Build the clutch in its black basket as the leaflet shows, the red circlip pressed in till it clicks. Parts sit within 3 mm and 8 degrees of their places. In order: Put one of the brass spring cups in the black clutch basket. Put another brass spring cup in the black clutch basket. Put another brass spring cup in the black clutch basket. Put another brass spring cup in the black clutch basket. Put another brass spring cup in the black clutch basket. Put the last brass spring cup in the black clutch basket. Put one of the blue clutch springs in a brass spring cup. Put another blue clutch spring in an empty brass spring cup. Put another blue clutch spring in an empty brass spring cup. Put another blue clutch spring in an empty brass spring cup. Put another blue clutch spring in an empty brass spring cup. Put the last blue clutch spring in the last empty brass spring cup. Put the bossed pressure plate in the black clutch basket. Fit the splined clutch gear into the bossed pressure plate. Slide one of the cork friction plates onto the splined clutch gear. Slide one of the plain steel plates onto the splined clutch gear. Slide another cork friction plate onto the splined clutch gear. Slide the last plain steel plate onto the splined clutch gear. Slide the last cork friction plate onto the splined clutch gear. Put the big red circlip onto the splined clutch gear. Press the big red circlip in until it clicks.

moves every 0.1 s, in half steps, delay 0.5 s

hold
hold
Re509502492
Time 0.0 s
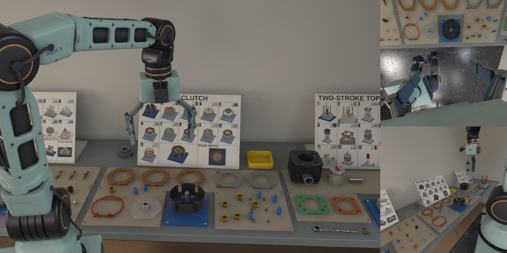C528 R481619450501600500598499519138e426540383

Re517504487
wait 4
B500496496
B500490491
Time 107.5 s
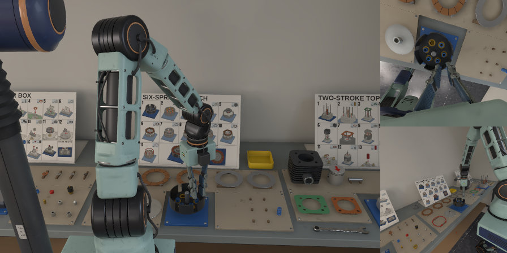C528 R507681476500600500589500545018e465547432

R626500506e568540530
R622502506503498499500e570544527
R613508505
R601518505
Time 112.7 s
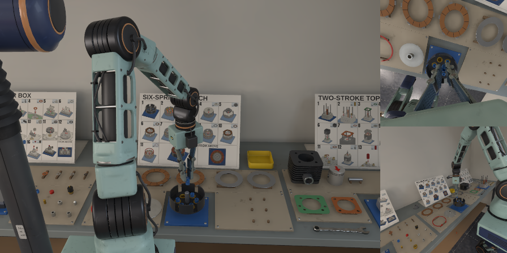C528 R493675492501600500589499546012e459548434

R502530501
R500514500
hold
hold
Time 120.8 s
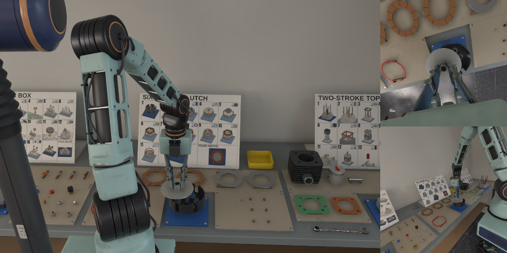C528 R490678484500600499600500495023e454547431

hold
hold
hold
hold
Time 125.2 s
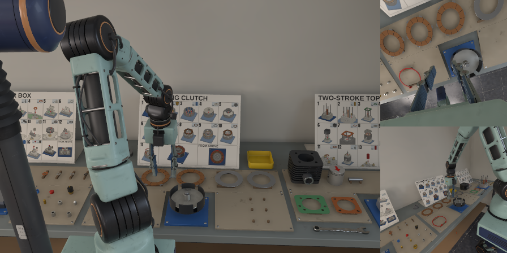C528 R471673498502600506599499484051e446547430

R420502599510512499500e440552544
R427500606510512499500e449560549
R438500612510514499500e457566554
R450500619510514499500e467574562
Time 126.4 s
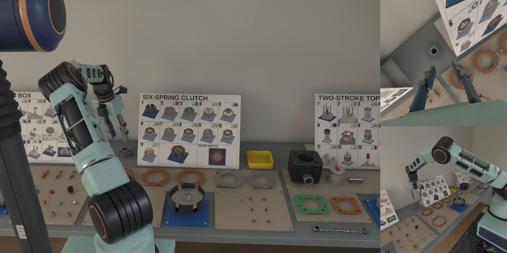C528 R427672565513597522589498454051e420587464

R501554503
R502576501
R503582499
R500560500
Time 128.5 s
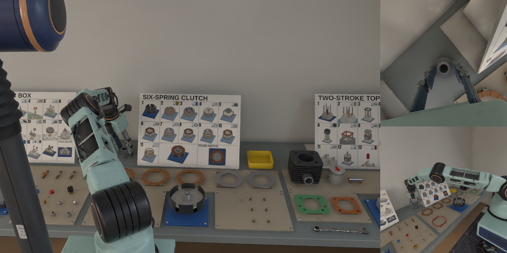C528 R428698577515595526587500451051e423609474

hold
hold
hold
hold
hold
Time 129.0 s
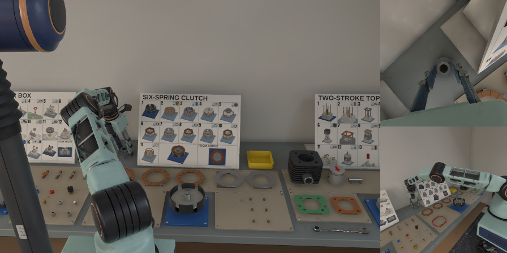C528 R428698577515595527587500451041e423608474

R500494500
R500480500
R500446500e494482494
R500412500e496468491
R498388499e507456492
R500386500
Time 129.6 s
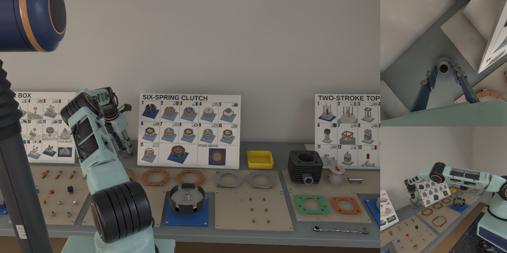C528 R428698577515595527587500451041e423608474

R500406500
R501440498
R500470496
R499486486500498500500
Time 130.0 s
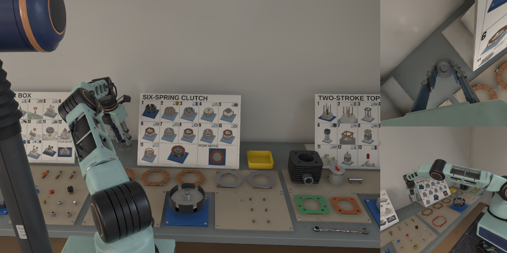C528 R428682577515595526587500451041e423602472

R500494461500496500500
R502496429501494498500
R509494401501490498500
R518494385498488499500
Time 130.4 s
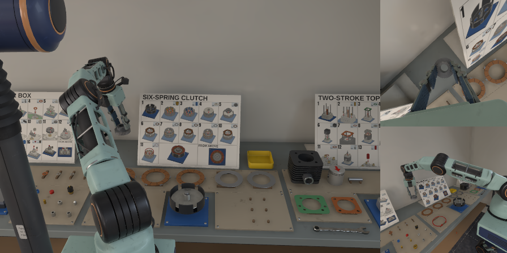C528 R428668577515595526587500450041e425596471

R532496377497488501500
R542498376496488500500
R551498379497486498500
R558498388497486498500e539432428
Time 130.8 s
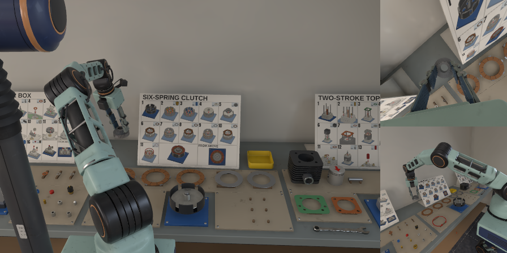C528 R428668563514595528589500455041e419581458

R570498390497488501500
R579496395497488501500
R587496405497488498500
R594498409497488498500
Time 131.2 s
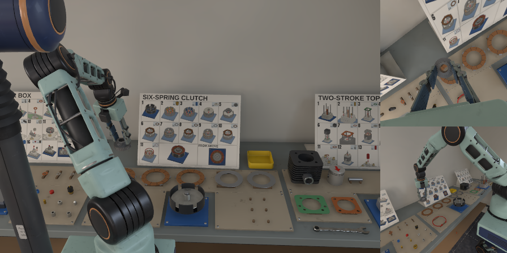C528 R436668537511595530594500465041e423560439

R597498415498488499500
R603498421498486499500
R607498428498486499500
R608498433498488499500
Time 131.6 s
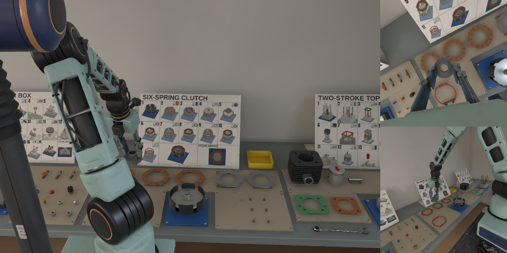C528 R452668514507595530597500475041e437547424

R606498441498488499500
R599502449498488499500
R578520464498492499500
R549538480498496499500
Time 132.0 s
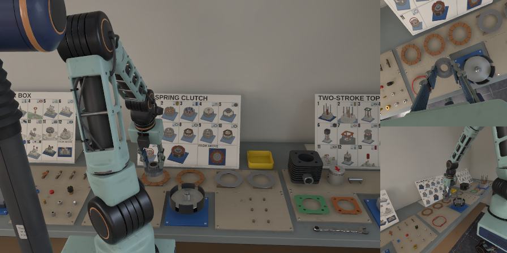C528 R473668496504595530599500486041e455541413

R523540492499498497500
R510532499
R503516499
hold
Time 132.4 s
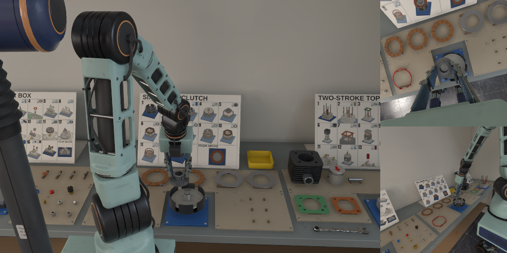C528 R491668485501595530600501494041e462540408

hold
hold
hold
hold
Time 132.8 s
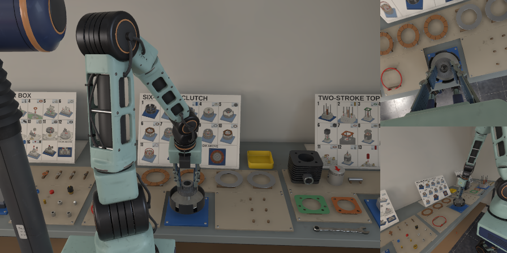C528 R496676483501595530600500495041e462542417

R498500499
R498502499
R500506500
R500508500
R500508500
R501508498
R501510498
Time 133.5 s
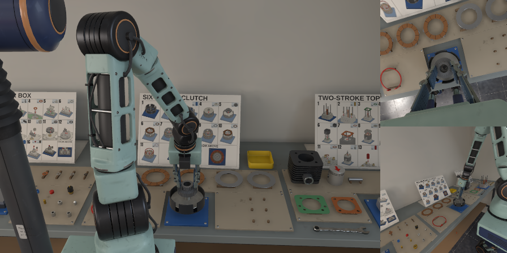C528 R496677483501595530600500495041e461542418

R500510500
R500508500e494506515
R500508500e495504513
R500508500
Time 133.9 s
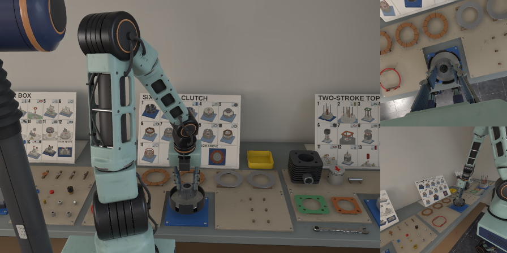C528 R496679483501595530600500495041e462542420

R501508498
R500508500
R500508500
hold
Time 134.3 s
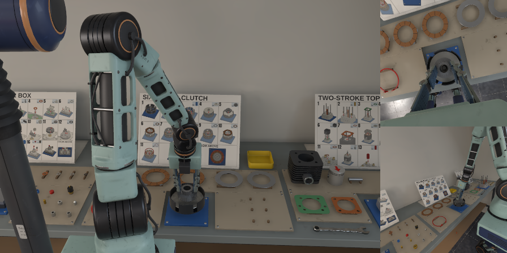C528 R496681483501595530600500495041e461543424

hold
hold
R501500498500500500510
hold
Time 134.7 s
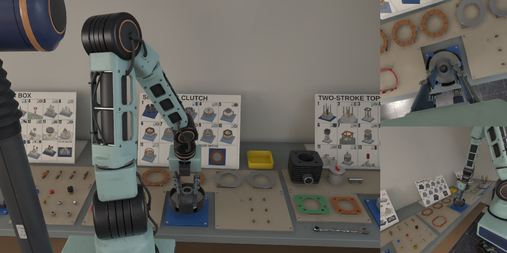C528 R496683483501596530600500495041e462544425

hold
hold
hold
hold
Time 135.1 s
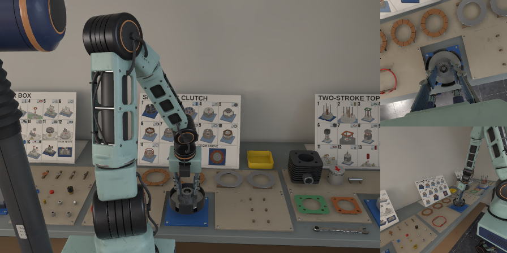C528 R496684483501595530600500495041e462544426

R498488499500500500540
R500476500500500500540
R499476502500502500540
R499484509498506499540
R501492531495518501540
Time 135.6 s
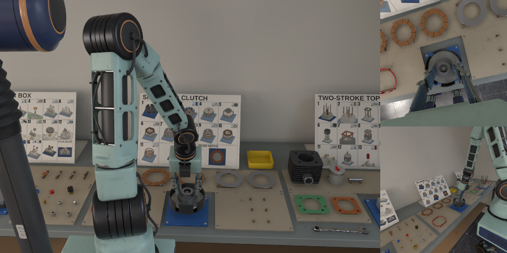C528 R496684483501596530600500495051e462544426

R503498555490534501532
R503502583484554504500
R503502603483568506500e404574618
R505504611482572508500e416594625
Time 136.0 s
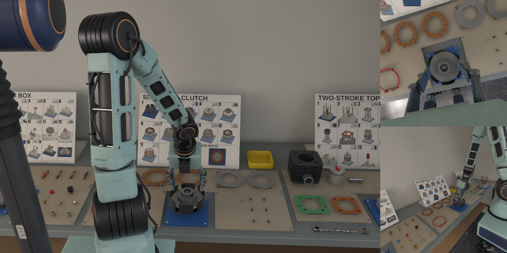C528 R496679484502596529600500493096e460543422

R503510615482576511500e448608622
R504534609485572514500e488612613
R504560597489566515500e513612605
R504582569496546511500e524592579
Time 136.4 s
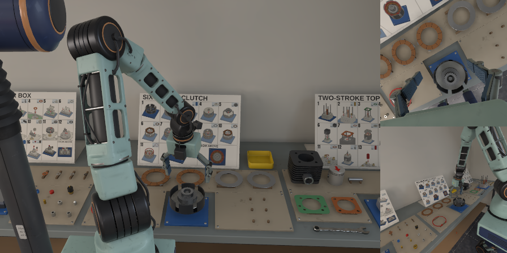C528 R497679497507598519593501464128e451548434

R501588542499526509500e523572552
R502566520502514504500
R500538507
R500512500504500500500
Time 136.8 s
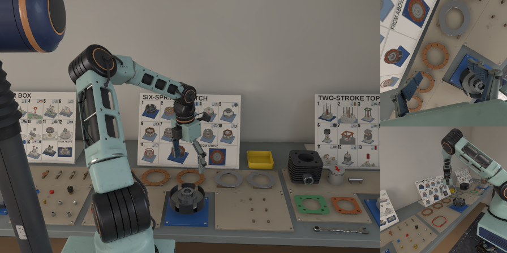C528 R498684521505600502560498420128e439571460

hold
R502500501
hold
hold
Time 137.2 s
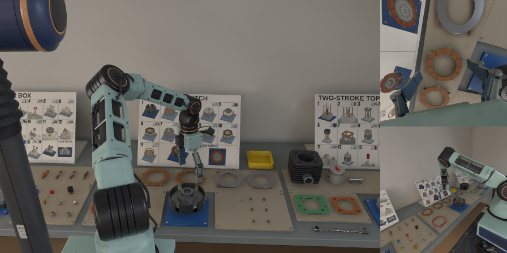C528 R499700529501600499544498410128e444589474

hold
R501506498
R504514498500498500500
R504518498
R503516499
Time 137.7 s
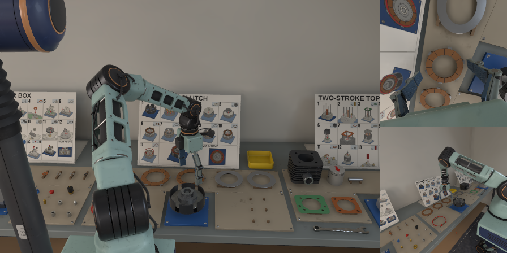C528 R499701529501600500544500410128e444589474

R500510500
hold
hold
R500500500500500500489
hold
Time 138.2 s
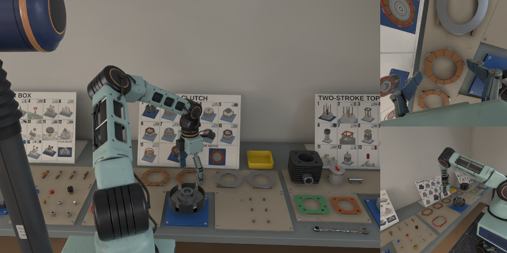C528 R499703528500600500545500411128e444590474

hold
hold
hold
hold
R500492500
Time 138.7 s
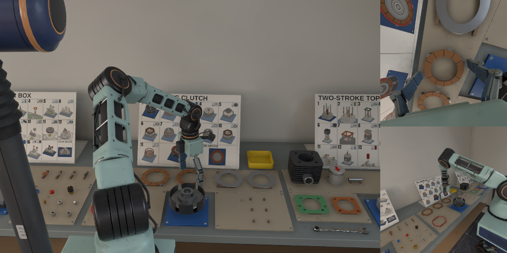C528 R499704528500600500545500411125e445590475

R499476497
R500446488500492500500
R498422471500480500500
R497414445500462500500
R495426421500446500500e493416436
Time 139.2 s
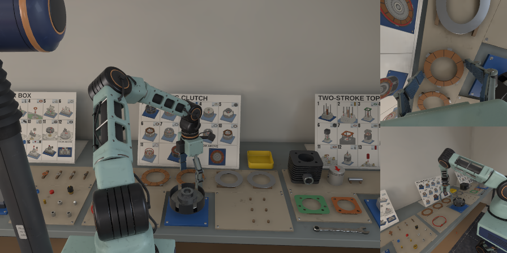C528 R499704528501600500545500411120e445590475

R493454404498436499500
R496480396497430498500
R495494393496426500500
R496498396497430501500
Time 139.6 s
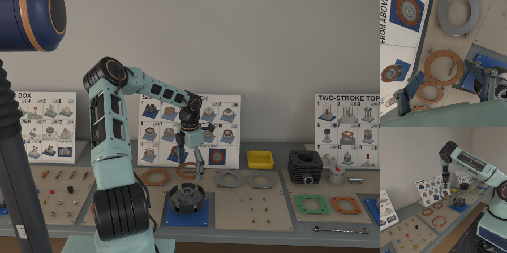C528 R499689522501600501559500419120e444577467

R495500409498440499500
R496500431498454499500
R497504461497472501500
R499508481497488501500
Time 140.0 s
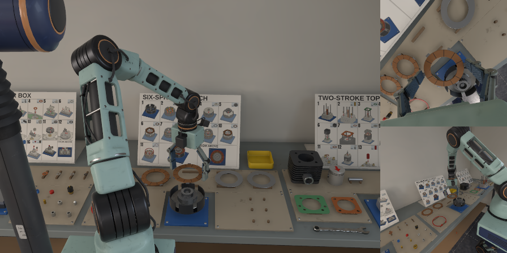C528 R497683500501600501591500459120e445560451

R501516494498496499500e495508513
R500520500
R500514500
hold
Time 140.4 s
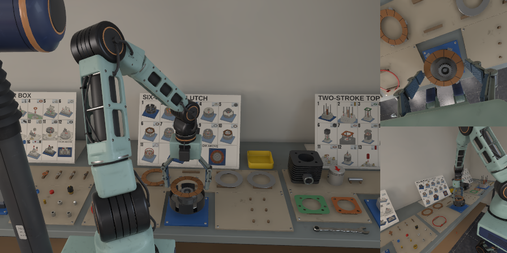C528 R496683485500600501600500494120e451552440

R500500500
hold
hold
hold
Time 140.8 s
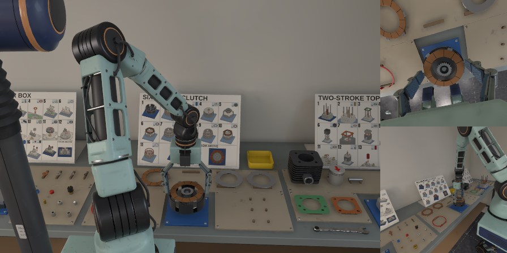C528 R496686484501600500600499496120e450553443

hold
hold
R500502500
R500506500
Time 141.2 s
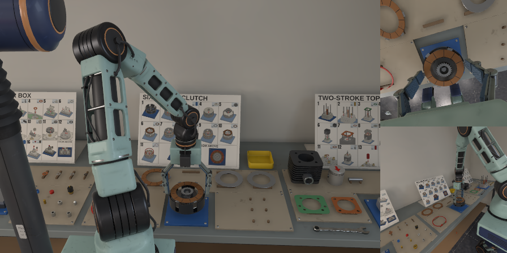C528 R496687484501600500600499496120e450553443

R500510500
R500512500
R500512500
R500510500
R500510500
R500510500
R500510500
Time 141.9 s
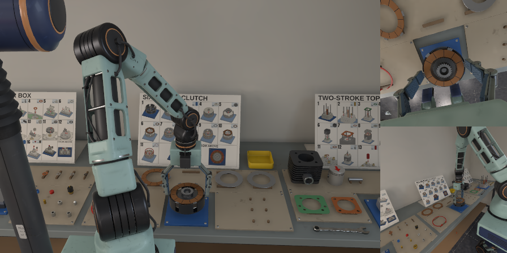C528 R496688484500600500600500496120e450554444

R500510500
R500510500
R500506500
R500502500
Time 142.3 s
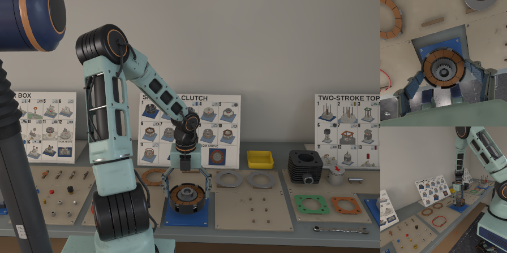C528 R496691484501600500600499496120e451555446

hold
hold
R500500500500500500510
R500500500500500500506
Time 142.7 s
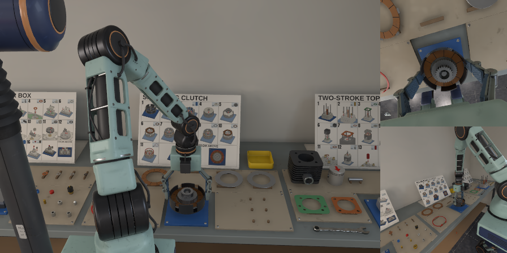C528 R496693484500600500600500495120e451556447

hold
hold
hold
hold
R500490500
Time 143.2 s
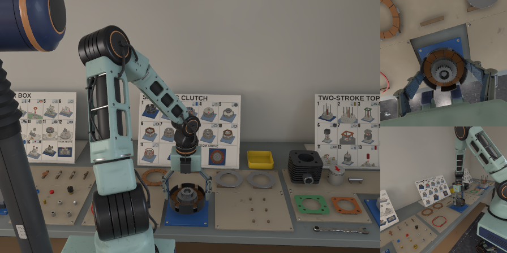C528 R496693484500600500600500496123e452556448

R500478500
R500462500
R500454500
R502466501
R506484506
R519496520500496500500
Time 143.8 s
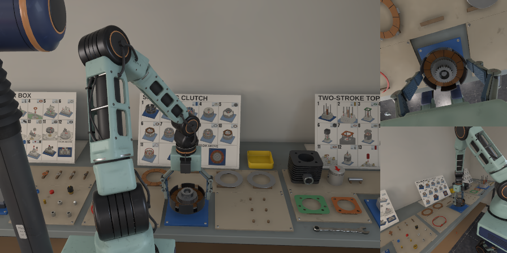C528 R496692484500600500600500495127e451556447

R535500539500492500500
R556500560500486500500e519536555
R571500578500482500500
R580500585500480500500
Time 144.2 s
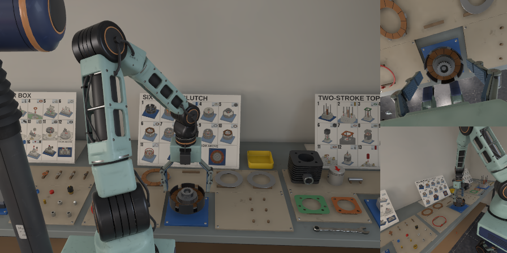C528 R496684484500600500600500496126e451552441

R580502585500478500500
R581504588501478498500
R579508587503480499500
R572528579503482499500
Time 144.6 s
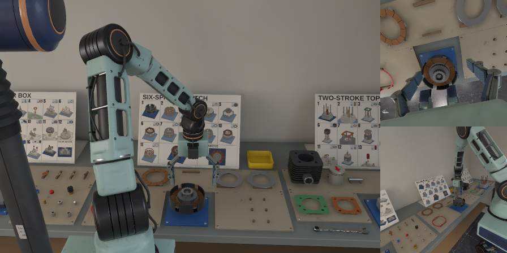C528 R505683494500600500600500503127e455559452

R562550568503484499500e553576549
R542568547503490499500e540570539
R523572527503494499500e526554527
R510554510
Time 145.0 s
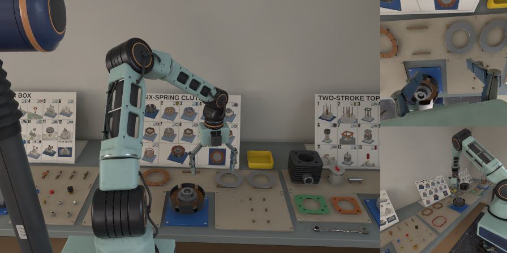C528 R521684511500600499598500517127e464568462

R501528505
R500510500
hold
hold
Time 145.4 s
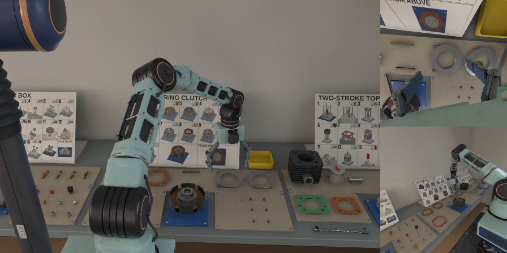C528 R535693525500600498596501528127e476585472

hold
hold
R500510500500500500491
R499518502
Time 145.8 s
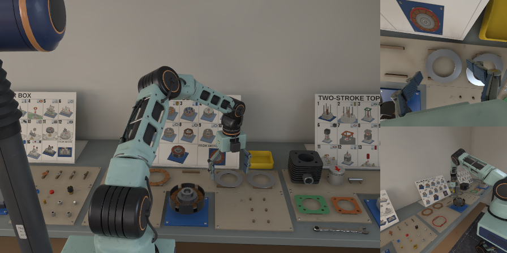C528 R536701526500600499596500530127e479589475

R499516502
hold
hold
hold
hold
